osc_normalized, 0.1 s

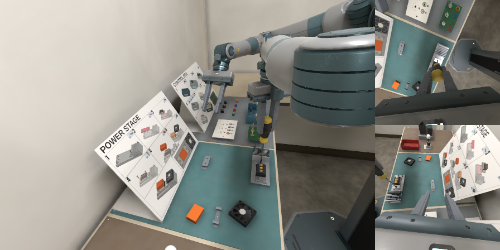R 612 -248 182, 32 56 -77, 87 -50 0, 48. L 445 -67 182, 0 0 -100, -98 -19 0, 29. Camera 679 486 556, 5 -86 -51, -99 1 -10

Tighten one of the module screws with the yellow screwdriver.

[0.000, 0.000, 0.000, 0.000, 0.000, 0.000, 0.25, 0.000, 0.000, 0.000, 0.000, 0.000, -0.350, 0.72]
